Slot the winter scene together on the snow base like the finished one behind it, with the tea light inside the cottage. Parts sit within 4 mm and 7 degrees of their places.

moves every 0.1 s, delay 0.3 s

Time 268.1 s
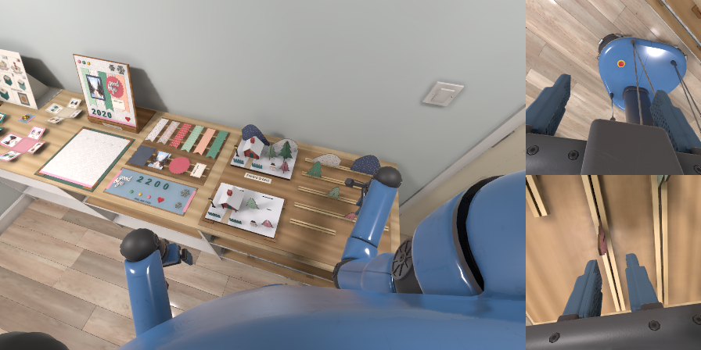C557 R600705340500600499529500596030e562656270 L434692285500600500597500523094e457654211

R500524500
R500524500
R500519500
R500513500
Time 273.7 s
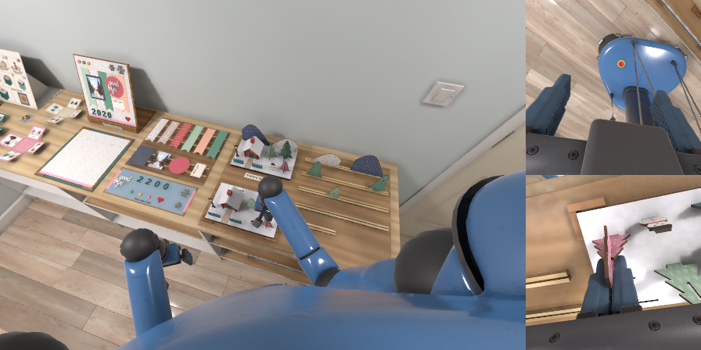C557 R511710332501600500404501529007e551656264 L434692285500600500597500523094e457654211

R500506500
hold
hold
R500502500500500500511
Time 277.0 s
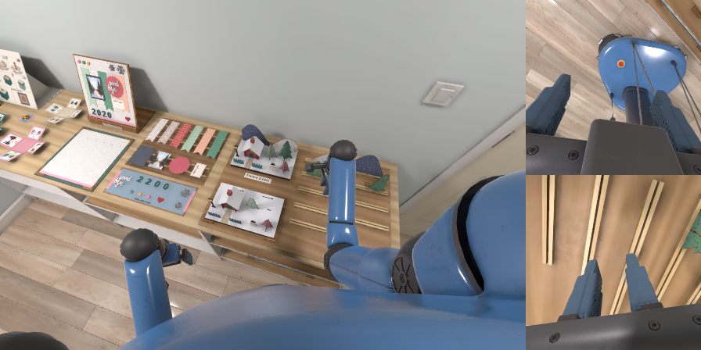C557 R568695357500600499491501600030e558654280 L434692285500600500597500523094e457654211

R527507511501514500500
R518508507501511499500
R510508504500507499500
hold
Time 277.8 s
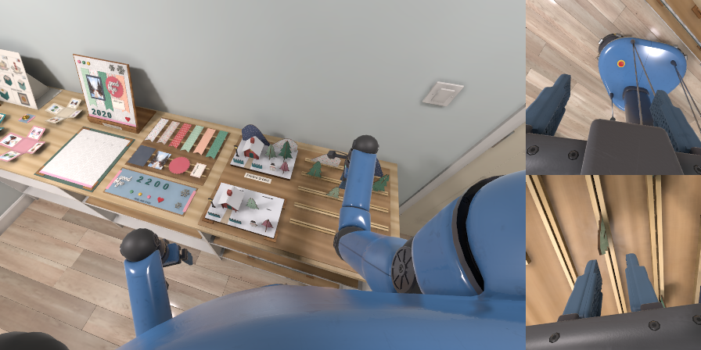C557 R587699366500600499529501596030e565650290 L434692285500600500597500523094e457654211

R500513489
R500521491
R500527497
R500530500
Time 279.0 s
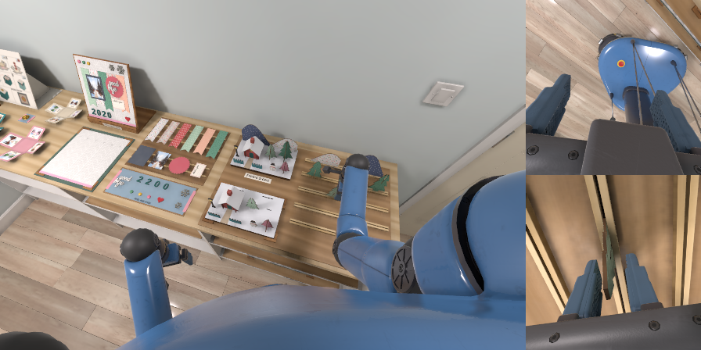C557 R587719362500600500529500596030e564652286 L434692285500600500597500523094e457654211

R500499500500500500500
hold
hold
hold
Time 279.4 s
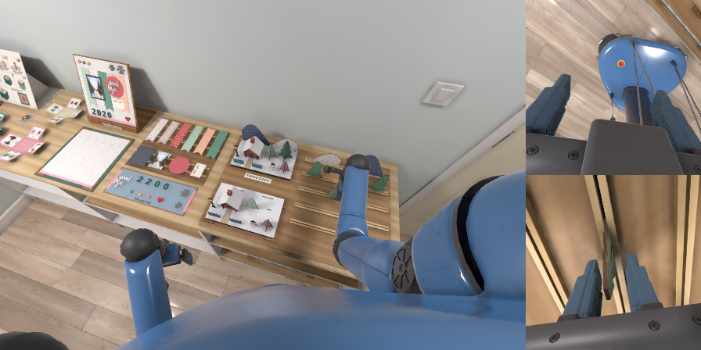C557 R587719362499600500529500596030e564652286 L434692285500600500597500523094e457654211

R500500500
hold
hold
R500489500
R499477500500499500500
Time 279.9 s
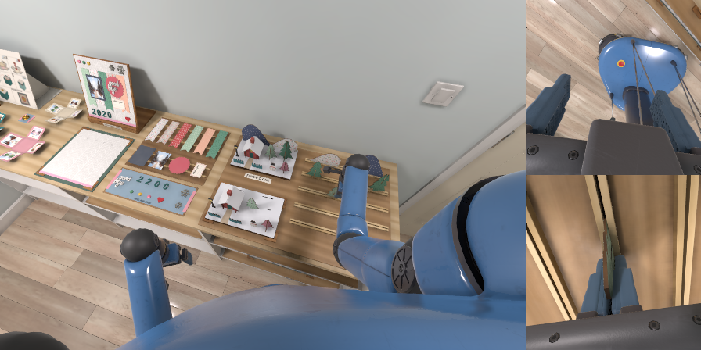C557 R587719362500600500529500596007e564652286 L434692285500600500597500523094e457654211

R492470499500494500500
R483468498500489500500
R474471497500485500500
R467478496500483500500
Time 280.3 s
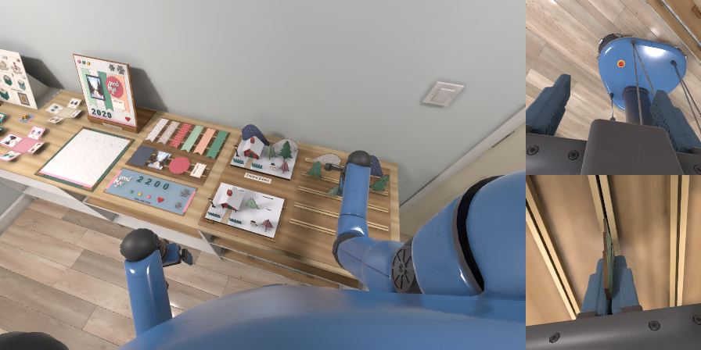C557 R586712362500600500527500596007e564652286 L434692285500600500597500523094e457654211

R464483496500482500500
R464487497499482500500
R464490497499482501500
R465491496500482501500
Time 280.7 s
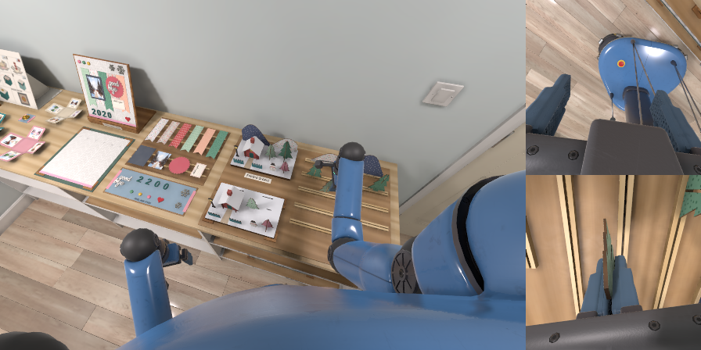C557 R574701361500600501504499600007e560653283 L434692285500600500597500523094e457654211

R465491496500483500500
R466492497500483500500
R466493497500482501500
R466494496500482501500
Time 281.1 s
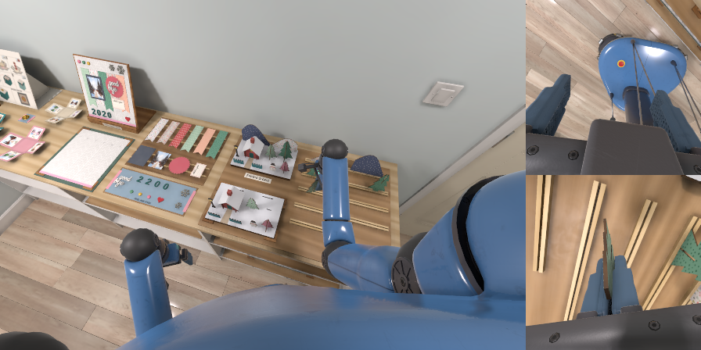C557 R558696359500600500476500597007e556654281 L434692285500600500597500523094e457654211

R466495496500483500500
R466495497500483500500
R465495497500482500500
R465495496500482500500
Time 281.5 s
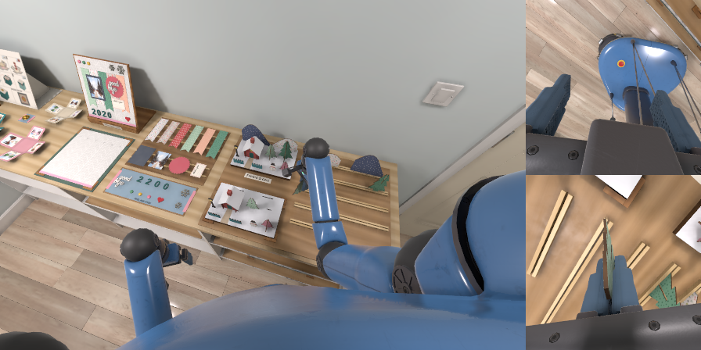C557 R543693358500600501451499587007e553654281 L434692285500600500597500523094e457654211

R465495496500483501500
R464495497499483501500
R463495497499482500500
R462496496500482500500
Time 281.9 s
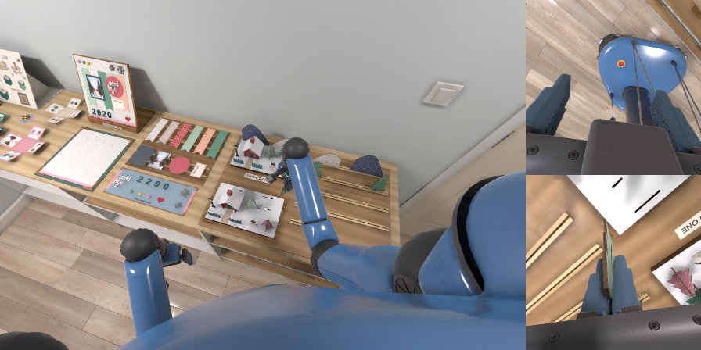C557 R528691356500600501430500571007e549653281 L434692285500600500597500523094e457654211

R461497496500483501500
R462497496500484501500
R466497497500486500500
R472499497500489500500
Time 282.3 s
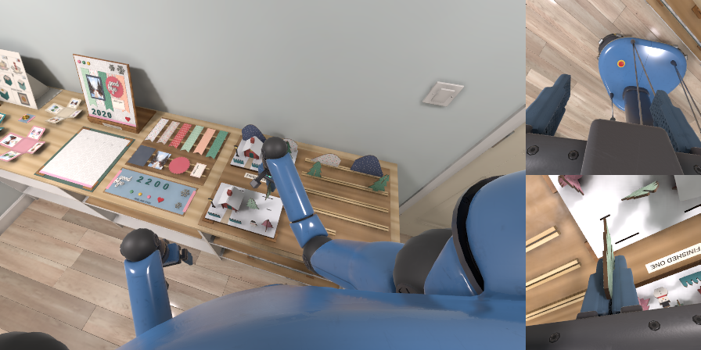C557 R511689354500600500413500550007e544652284 L434692285500600500597500523094e457654211

R480500498500492501500
R488500499500495501500
R495500499
R499500500
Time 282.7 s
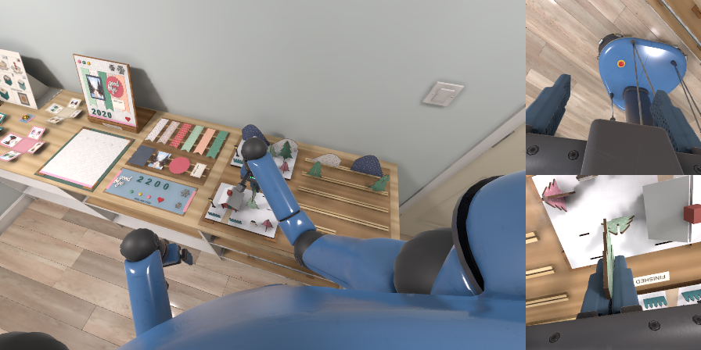C557 R497689353500600500405500532007e538650287 L434692285500600500597500523094e457654211

hold
hold
R500502500
R500506500500500499500
R500513500
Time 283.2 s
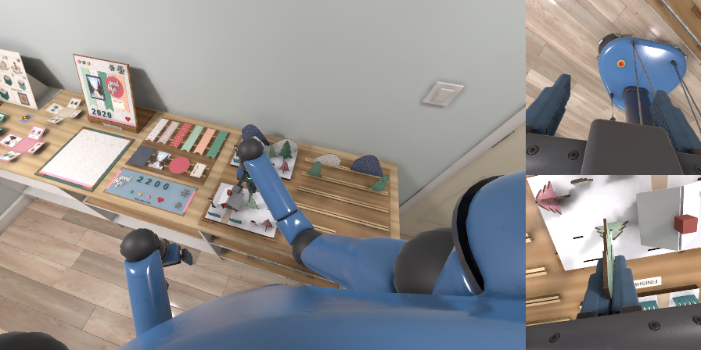C557 R495689353500600500404500529007e536650287 L434692285500600500597500523094e457654211

R500519500
R500521499
R500522499
R500526500
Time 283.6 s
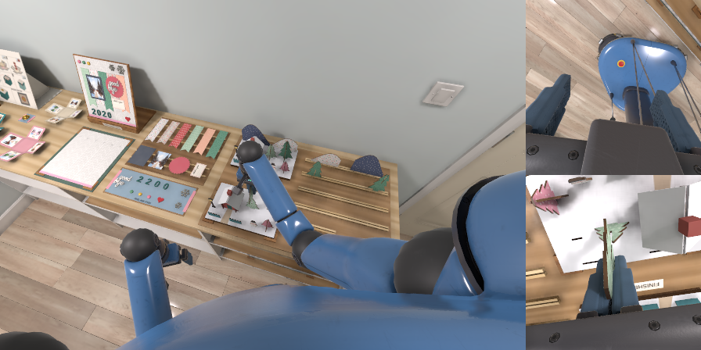C557 R495693353501600500404501529007e536650287 L434692285500600500597500523094e457654211

R500529500
R500531500
R500529500
R500519500
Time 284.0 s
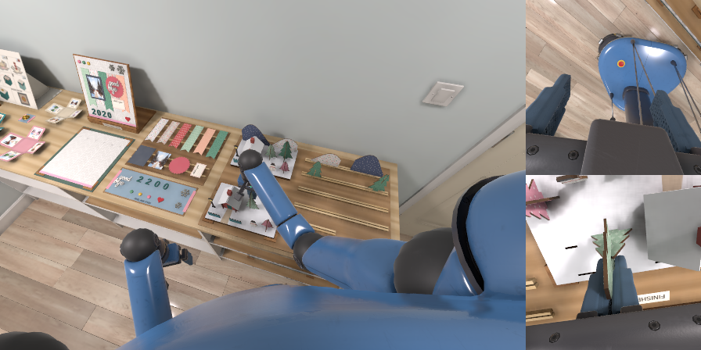C557 R495704353501600500404501529007e537650286 L434692285500600500597500523094e457654211

R500509500
hold
hold
hold
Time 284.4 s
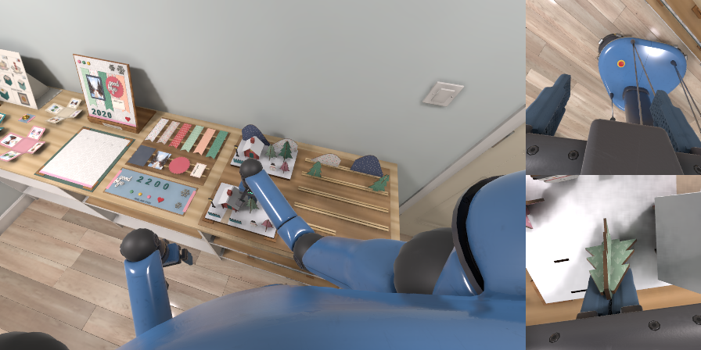C557 R495714353501600500404501529007e537650285 L434692285500600500597500523094e457654211

R501501500500500500511
hold
hold
hold
R500500500
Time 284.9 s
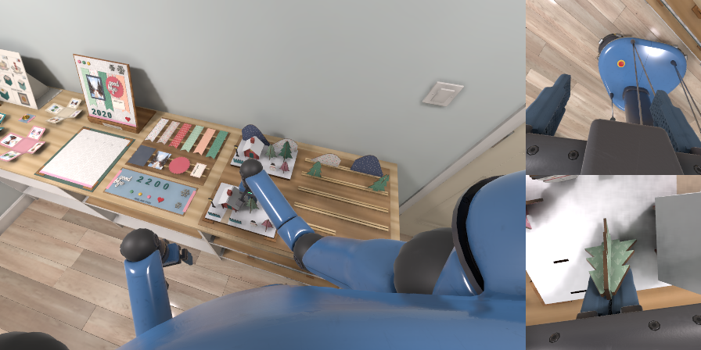C557 R495714353500600500404500529007e537651286 L434692285500600500597500523094e457654211

hold
R500496500
R500485500
R500474500
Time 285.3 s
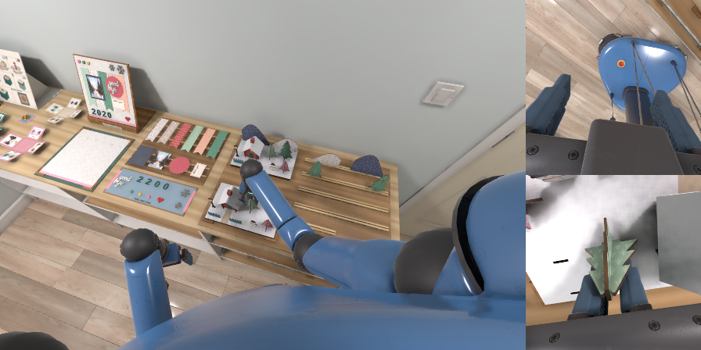C557 R495715353500600500404500529018e537651285 L434692285500600500597500523094e457654211

R500465500
R503462501
R514468506500504500500
R527478511500508500512
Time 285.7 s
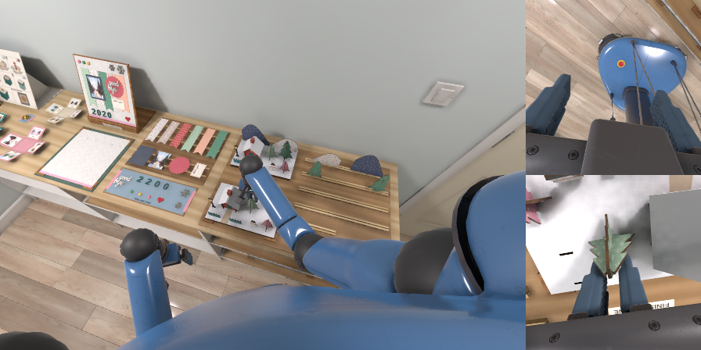C557 R495707353500600500404500529018e538651285 L434692285500600500597500523094e457654211

R539485514499512500500
R547489515499514500500
R551491514500515500500
R551492512500516499500
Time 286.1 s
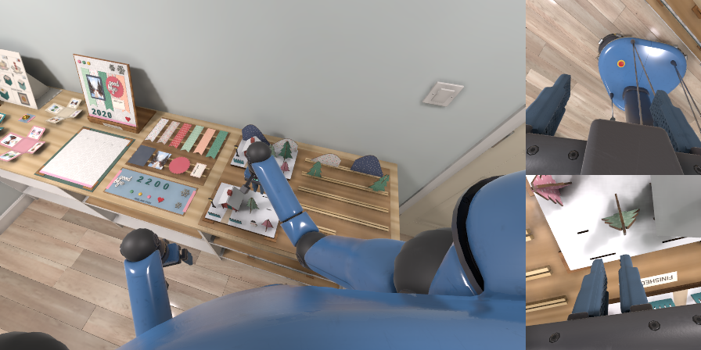C557 R503694356500600500407500537018e539651286 L434692285500600500597500523094e457654211

R551493511500517499500
R551494510500518499500
R551495509500518500500
R551495509501517500500
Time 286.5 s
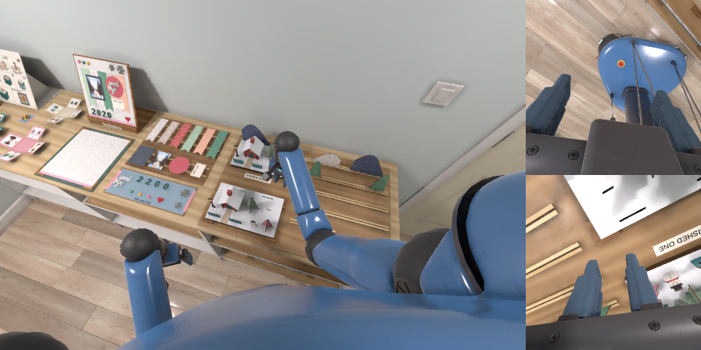C557 R525690362500600500418500558030e546651288 L434692285500600500597500523094e457654211

R551495507501518499500
R550495506500518499500
R550495506500518499500
R551496506500518499500
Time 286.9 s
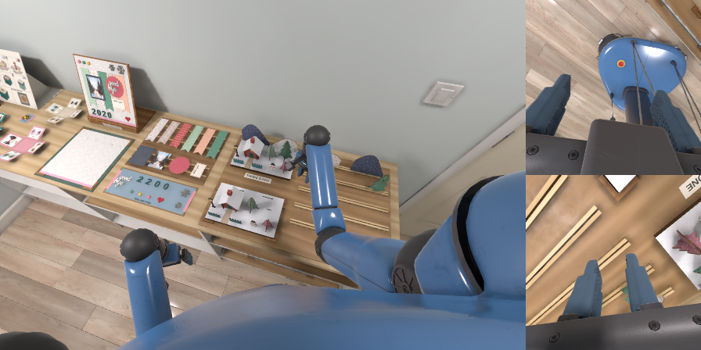C557 R548688366499600500437499578030e552651289 L434692285500600500597500523094e457654211

R550497505500517500500
R551496504500517500500
R552496504500518499500
R552497504500518499500
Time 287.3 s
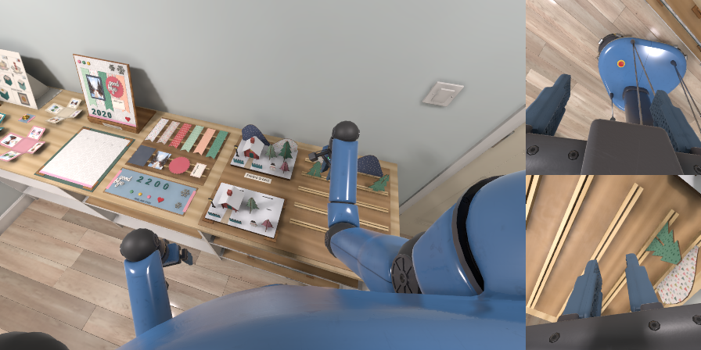C557 R570686369500600500461500592030e559650292 L434692285500600500597500523094e457654211

R551498504500517500500
R552498504500517500500
R553498503500517499500
R552499503500516499500
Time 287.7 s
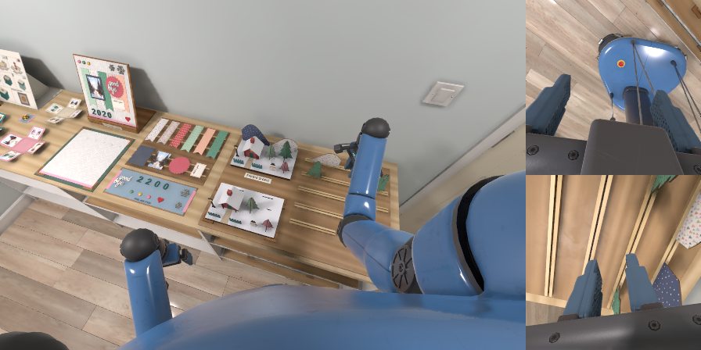C557 R593685371500600500487500599030e567647297 L434692285500600500597500523094e457654211

R549501504500515500500
R544503504501513500500
R536504503501511499500
R527505503500508499500
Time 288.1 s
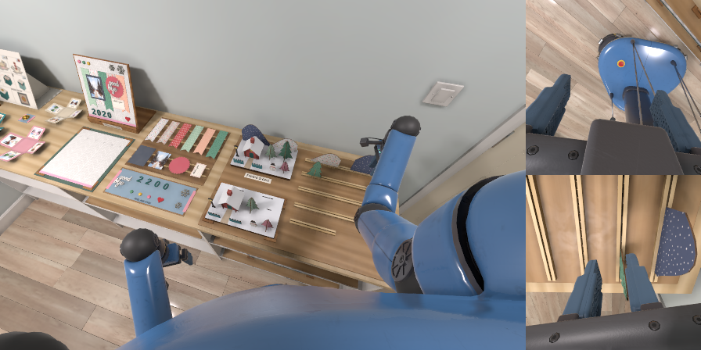C557 R616685373500600500512500599030e578641303 L434692285500600500597500523094e457654211

R517506502500505499500
R508506501500503499500
R503503500
hold
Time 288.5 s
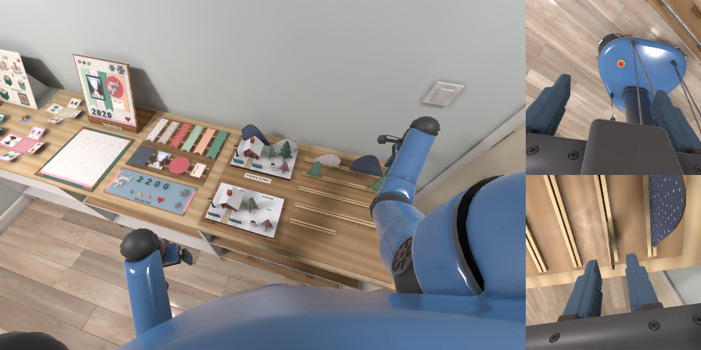C557 R631687374500600500527500596030e587635307 L434692285500600500597500523094e457654211

hold
R499506494500500501500
R499514489
R499523492
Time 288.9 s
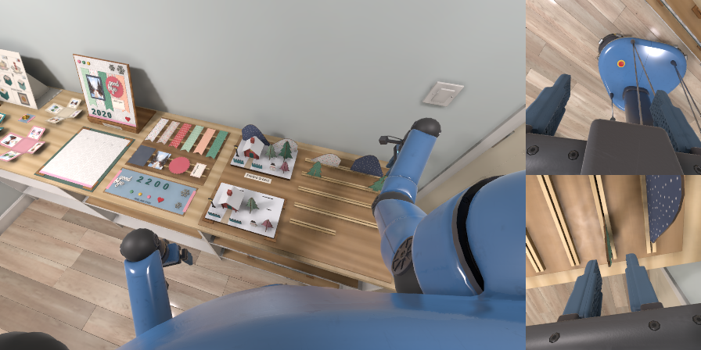C557 R632688374501600500528500596030e588634308 L434692285500600500597500523094e457654211

R499529498
R499533500
R500532500
R500524500
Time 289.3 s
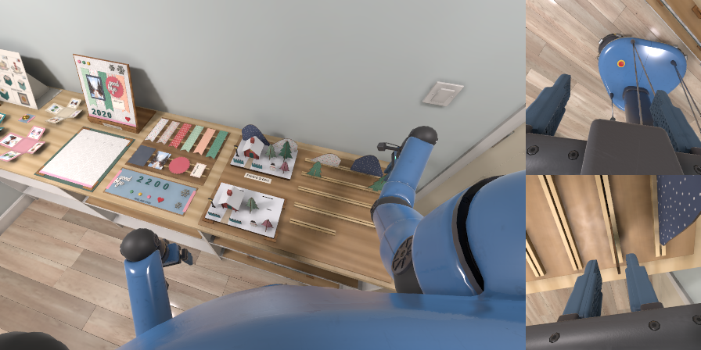C557 R632696371500600500529500596030e588636305 L434692285500600500597500523094e457654211

R500515500
R500507500
hold
hold
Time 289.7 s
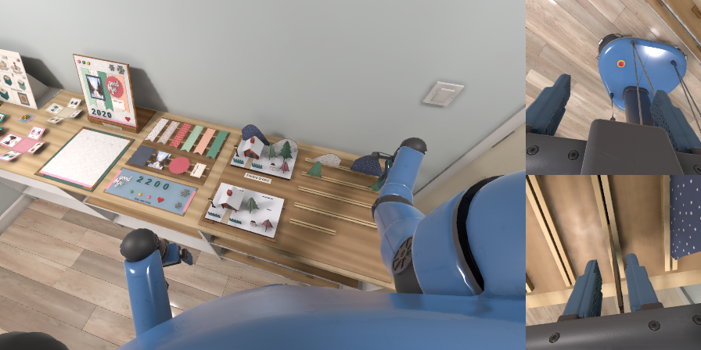C557 R632708371500600500528500596030e588635306 L434692285500600500597500523094e457654211

R500499500500500500470
hold
hold
hold
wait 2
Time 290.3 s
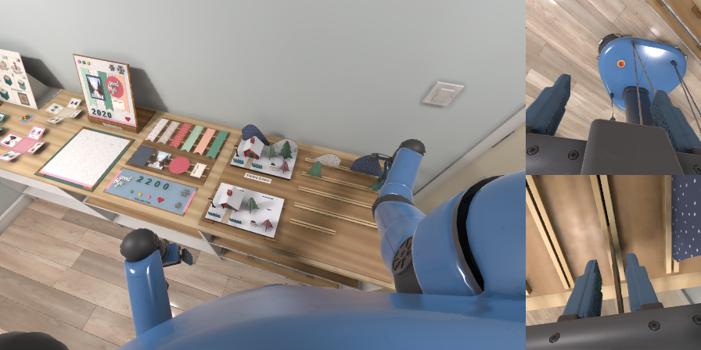C557 R632709371500600500528500596030e588635306 L434692285500600500597500523094e457654211

hold
hold
hold
hold
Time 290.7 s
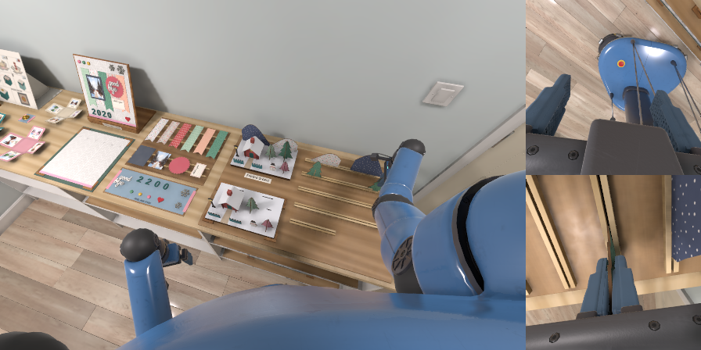C557 R632709371500600500528500596007e588635306 L434692285500600500597500523094e457654211

R500488500
R498475499
R489470497
R477470494
R463475492
R453482490
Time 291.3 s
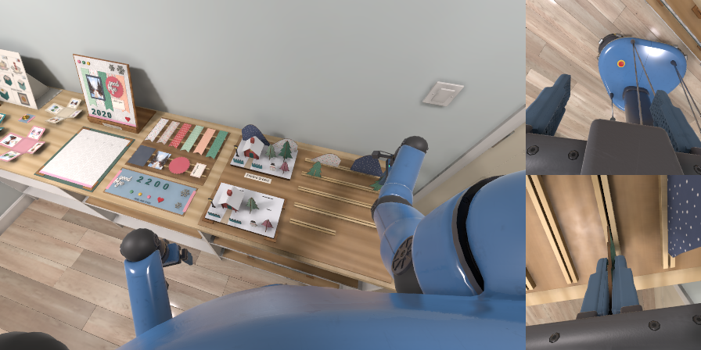C557 R631704371500600500528500596007e587636305 L434692285500600500597500523094e457654211

R447489489
R445494488
R445498488
R445500488
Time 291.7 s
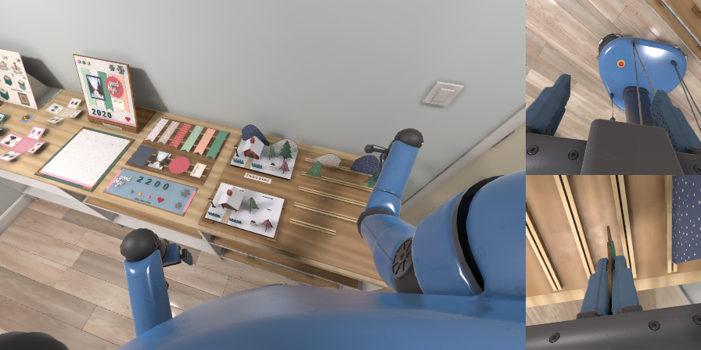C557 R617693368500600500528500596007e578643299 L434692285500600500597500523094e457654211

R445501488
R445503488
R446504488
R446504488
